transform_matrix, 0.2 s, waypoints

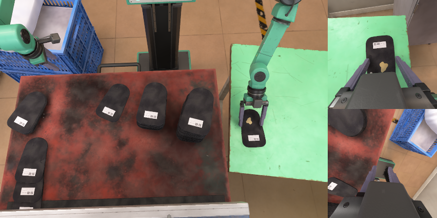R 300 -406 240, -21 1 -98, -95 -24 20, 34. L 501 364 17, 65 2 -76, 0 -100 -3, 78. Camera 754 -3 1003, -32 -1 -95, 3 100 -2
right matrix: 0.236 -0.949 -0.212 0.300 -0.970 -0.243 0.009 -0.406 -0.060 0.203 -0.977 0.240; gripper: 0.034
left matrix: 0.758 -0.001 0.653 0.501 -0.018 -1.000 0.019 0.364 0.652 -0.026 -0.758 0.017; gripper: 0.078

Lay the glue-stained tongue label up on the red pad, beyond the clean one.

right matrix: 0.235 -0.948 -0.215 0.302 -0.970 -0.243 0.007 -0.405 -0.059 0.206 -0.977 0.240
left matrix: 0.765 0.000 0.644 0.500 -0.013 -1.000 0.015 0.366 0.644 -0.020 -0.765 0.010; gripper: 0.068
